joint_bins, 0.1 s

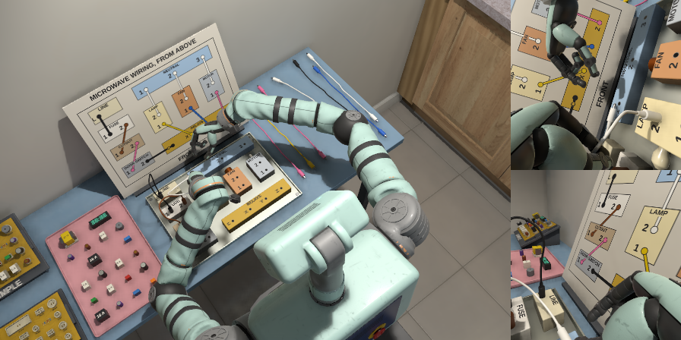R joints 76 40 -60 69 128 -54 18, 598 -12 107, -34 55 -76, 81 58 6, 11, tips 13 23 104, 13 56 106, 6 37 62. L joints 54 17 -33 113 66 -144 82, 506 68 102, 12 30 -95, -95 31 -2, 0, tips 12 -36 105, 14 -44 106, 5 -37 60. Torso joints 234. Base. Camera -101 201 1289, 42 -23 -88, -58 -81 -6

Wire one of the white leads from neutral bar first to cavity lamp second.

128 128 128 128 128 128 128 36 128 128 128 128 128 128 128 128 128 130 126 130 128 131 123 130 0 128 126 127 128 130 127 128 128 127 128 128 128 128
